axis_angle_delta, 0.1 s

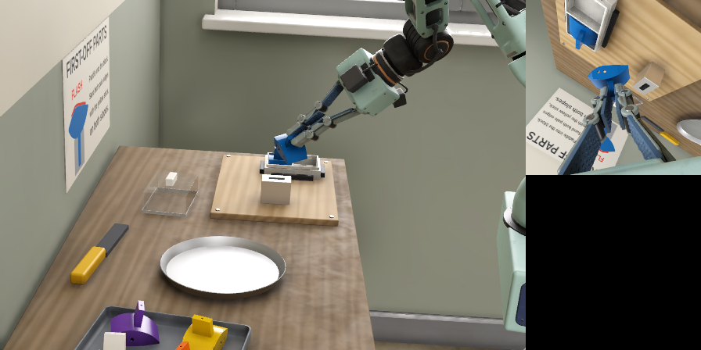R 439 -347 945, 72 1 -69, -57 57 -59, 7. Base. Camera 215 1124 1427, 18 -92 -36, -98 -21 5

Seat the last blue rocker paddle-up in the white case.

position: -1.5 -1.1 -0.7; rotation: 0.68 -0.03 -0.73 22.6; gripper: 0.0
base: 0.0 0.0 0.0
